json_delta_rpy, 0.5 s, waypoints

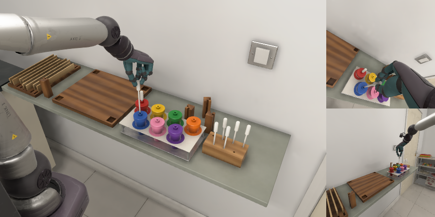R 457 -160 240, -5 -2 -100, 89 -46 -3, 5, tips 15 36 125, 24 54 126, 6 57 125, -10 41 63, -22 39 57. Base. Camera -289 -422 762, 76 18 -63, 23 -97 -1

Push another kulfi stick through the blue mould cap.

{"arm": {"position": {"x": 0.1, "y": -0.3, "z": -12.3}, "rotation": {"roll": -0.2, "pitch": 0.3, "yaw": 0.0}, "grip": 0.00, "thumb": {"thumb_x": 0.2, "thumb_y": 3.4, "thumb_z": -0.9}, "index": {"index_x": -0.6, "index_y": -2.1, "index_z": -0.7}, "middle": {"middle_x": 0.0, "middle_y": -1.9, "middle_z": -0.8}, "ring": {"ring_x": 0.0, "ring_y": 0.1, "ring_z": -0.1}, "little": {"little_x": 0.2, "little_y": 0.0, "little_z": -0.1}}, "base": {"forward": 0.1, "left": 0.0, "turn_left": 0.0}}
